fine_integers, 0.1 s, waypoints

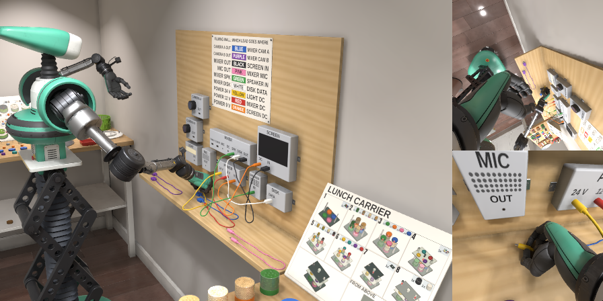R 567 -188 12, 28 44 -85, 85 -52 1, 0, tips 18 35 106, 19 56 108, 6 44 68, -10 40 60, -21 39 54. L 406 253 408, 35 -91 -21, -10 -25 96, 20, tips 15 -29 124, 21 -64 125, 4 -65 125, -12 -65 122, -28 -67 109. Base. Camera -350 -1844 737, 51 82 -28, 85 -53 1
56665,-18822,1187,-24341,-13727,-6919,0,1843,3548,10626,1860,5602,10793,620,4359,6759,-1000,4041,6010,-2122,3946,5436,40636,25331,40778,17873,1671,3974,2003,1455,-2919,12399,2100,-6387,12488,410,-6456,12513,-1245,-6464,12171,-2773,-6738,10924,0,0,0

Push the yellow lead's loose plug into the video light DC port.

54395,-18695,3157,-24410,-13741,-6867,8,1953,4757,9916,2160,4302,9993,618,4359,6547,-1000,4140,5710,-2089,3966,5362,40597,25338,40782,17942,1612,3922,1952,1463,-2903,12402,2098,-6405,12493,412,-6462,12510,-1247,-6458,12174,-2764,-6723,10922,26,54,1
